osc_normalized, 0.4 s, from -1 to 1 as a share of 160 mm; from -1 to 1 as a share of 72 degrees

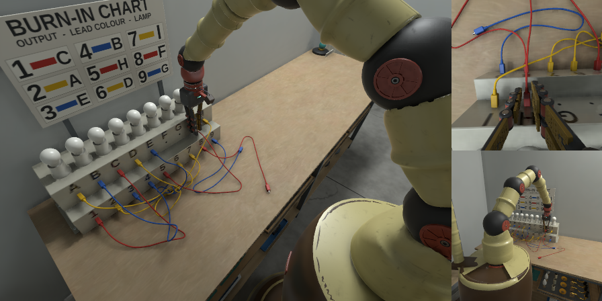R 664 -310 122, 1 0 -100, 29 96 1, 19. Base. Camera 279 290 688, 28 -66 -70, -91 -41 2

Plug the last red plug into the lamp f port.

[-0.005, 0.002, 0.025, 0.000, 0.000, 0.000, 0.63, 0.000, 0.000, 0.000]
